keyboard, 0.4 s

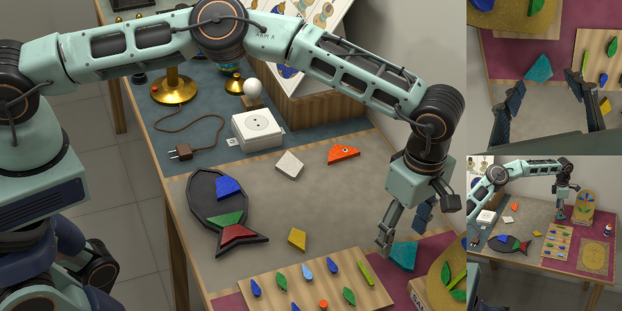R 298 903 741, -1 100 0, -81 -1 -59, 80. Camera 959, 0 69 72, 100 0 0

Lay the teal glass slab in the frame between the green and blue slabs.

> d14 f5 s2 q2
